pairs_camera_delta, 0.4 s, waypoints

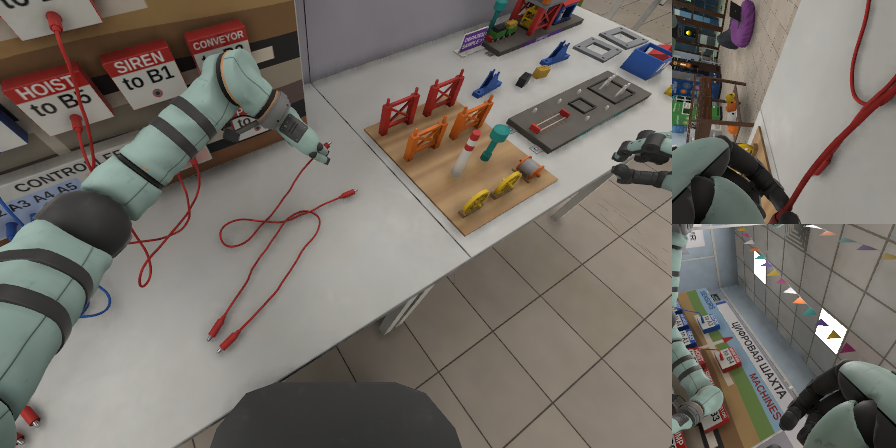R 308 -70 324, -67 -20 71, -62 -39 -69, 7, tips 15 26 91, 15 53 92, 5 36 62. L -34 -136 580, 32 13 94, -76 -56 34, 0, tips 15 -32 90, 16 -46 91, 6 -37 54. Base. Head 0 46. Camera 501, 0 -52 -85

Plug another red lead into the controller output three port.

R: position x=+0 y=+0 z=+0 rotation rx=+0.0 ry=+0.1 rz=+0.0 grip=+1 thumb thumb_x=+0 thumb_y=+0 thumb_z=+0 index index_x=+0 index_y=+0 index_z=+0 middle middle_x=+0 middle_y=+0 middle_z=+1 | L: position x=-4 y=-10 z=-23 rotation rx=+0.1 ry=+0.2 rz=+0.0 grip=+1 thumb thumb_x=+0 thumb_y=-3 thumb_z=-2 index index_x=+0 index_y=+3 index_z=-2 middle middle_x=+0 middle_y=-1 middle_z=-1 | base forward=+0 left=+0 turn_left=+0.0 | head pan=+0.1 tilt=+0.0
